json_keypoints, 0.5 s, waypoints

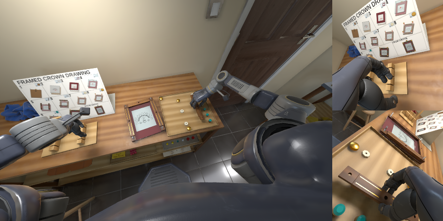R 477 -320 845, 0 0 -100, 1 100 0, 23, tips 15 28 125, 24 66 125, 6 66 126, -10 41 58, -21 40 53. L 373 310 1001, 0 0 -100, -87 -50 0, 35, tips 15 -22 124, 24 -71 125, 7 -72 125, -10 -40 66, -21 -39 60. Base. Head -13 57. Camera 101 -16 1467, 52 -12 -84, -22 -97 0
{"right": {"points": [476.2, -320.3, 965.3, 476.4, -341.4, 845.3, 476.9, -298.5, 845.4], "thumb": [15.0, 27.8, 124.5], "index": [23.8, 65.8, 125.4], "middle": [6.0, 65.6, 125.6], "ring": [-9.6, 40.5, 58.2], "little": [-21.1, 39.9, 52.6]}, "left": {"points": [373.0, 309.4, 1120.9, 349.0, 295.8, 1000.9, 396.5, 323.2, 1000.8], "thumb": [14.6, -21.6, 124.0], "index": [23.6, -71.2, 124.9], "middle": [6.6, -71.5, 125.3], "ring": [-9.7, -39.8, 66.0], "little": [-21.4, -39.5, 59.5]}, "base": [0.0, 0.0, 0.000], "head": [-0.227, 1.000]}

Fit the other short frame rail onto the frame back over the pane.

{"right": {"points": [460.9, -270.7, 995.0, 458.2, -284.3, 875.0, 464.1, -257.0, 875.1], "thumb": [16.2, 45.1, 119.1], "index": [22.8, 57.2, 123.2], "middle": [5.6, 56.2, 122.3], "ring": [-10.5, 41.4, 56.9], "little": [-20.9, 40.8, 51.2]}, "left": {"points": [372.9, 310.0, 1120.5, 348.8, 296.9, 1000.5, 396.4, 324.2, 1000.5], "thumb": [14.7, -21.5, 124.0], "middle": [6.5, -72.1, 125.2], "little": [-21.1, -39.5, 59.0]}, "base": [-0.1, 0.9, 0.001], "head": [-0.225, 0.999]}
